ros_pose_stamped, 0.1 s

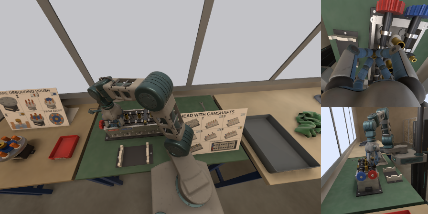R 412 384 175, 0 -1 -100, 78 -63 1, 17, tips 0 -19 155, 18 0 155, 0 17 155, -18 0 155. Base. Head -6 49. Camera 18 155 744, 66 -7 -75, -10 -99 0
pose: {position: {x: 0.4117, y: 0.3837, z: 0.1751}, orientation: {x: 0.902, y: 0.433, z: 0.000, w: 0.003}}
gripper: {position: 0.0173}
thumb: {thumb_x: 0.0000, thumb_y: -0.0193, thumb_z: 0.1555}
index: {index_x: 0.0176, index_y: 0.0000, index_z: 0.1552}
middle: {middle_x: 0.0000, middle_y: 0.0170, middle_z: 0.1554}
ring: {ring_x: -0.0180, ring_y: 0.0000, ring_z: 0.1552}
base: {forward: 0.0000, left: 0.0000, turn_left: 0.000}
head: {pan: -0.101, tilt: 0.850}

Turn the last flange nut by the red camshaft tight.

pose: {position: {x: 0.4116, y: 0.3838, z: 0.1740}, orientation: {x: 0.770, y: 0.638, z: -0.003, w: 0.001}}
gripper: {position: 0.0068}
thumb: {thumb_x: 0.0000, thumb_y: -0.0133, thumb_z: 0.1535}
index: {index_x: 0.0077, index_y: 0.0000, index_z: 0.1512}
middle: {middle_x: 0.0000, middle_y: 0.0070, middle_z: 0.1514}
ring: {ring_x: -0.0090, ring_y: 0.0000, ring_z: 0.1512}
head: {pan: -0.104, tilt: 0.850}
